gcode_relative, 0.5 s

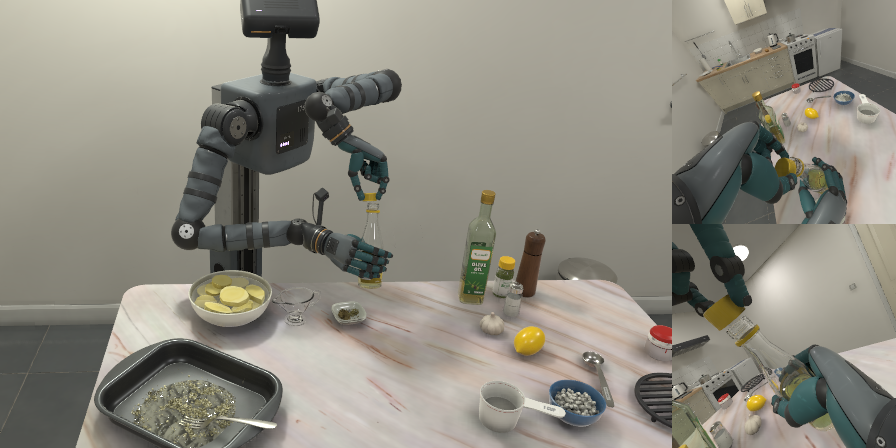R 508 -122 170, 77 58 -25, 63 -70 34, 13, tips 16 30 123, 21 61 124, 5 55 122, -12 65 120, -28 76 109. L 449 -115 300, 28 -21 -94, -69 -73 -5, 12, tips 15 -27 124, 16 -64 125, 7 -45 63, -10 -43 56, -22 -42 51. Camera 1194 -1231 889, -54 72 -45, 78 62 6

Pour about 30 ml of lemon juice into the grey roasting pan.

T1 G91 G1 X-17.5 Y-59.1 Z-4.0 A-1.1 B3.7 C-5.7 S0.0
T1 M100 (index) 0.5 -1.3 -0.5
T1 M100 (little) -0.7 -1.0 -0.1
T2 G91 G1 X-3.5 Y2.5 Z12.3 A0.0 B0.0 C0.0 S0.0
